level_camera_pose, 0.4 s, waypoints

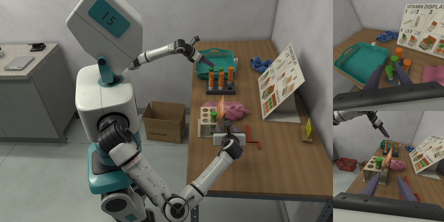R 214 843 892, 9 42 90, 100 -2 -9, 60. L 204 783 1416, 69 64 33, 44 0 -90, 48. Base. Camera 966, -5 63 78, 100 8 0
R553711473509542590600498491060 L551696604569564533544500410048 B500500500

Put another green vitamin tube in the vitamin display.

L554704605569564534545500410048
